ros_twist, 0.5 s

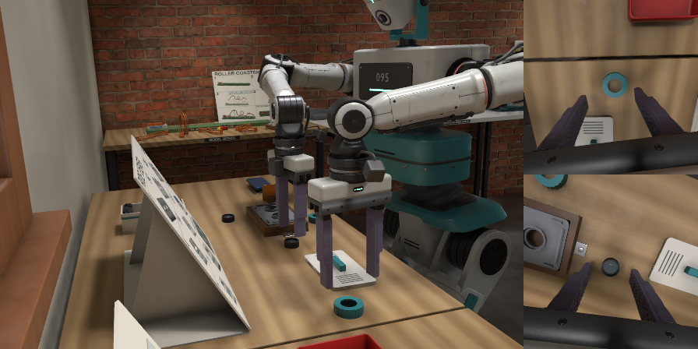R 466 85 48, 0 0 -100, 0 100 0, 64. L 518 378 62, -1 0 -100, 100 -5 -1, 78. Base. Camera 965 995 416, -42 -88 -23, -90 44 -4

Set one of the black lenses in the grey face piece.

right_twist: {linear: {x: 0.000, y: 0.000, z: 0.000}, angular: {x: 0.00, y: 0.00, z: 0.00}}
right_gripper: {position: 0.064}
left_twist: {linear: {x: 0.013, y: 0.015, z: -0.022}, angular: {x: 0.00, y: -0.01, z: 0.10}}
left_gripper: {position: 0.078}
cmd_vel: {linear: {x: 0.000, y: 0.000}, angular: {z: 0.000}}
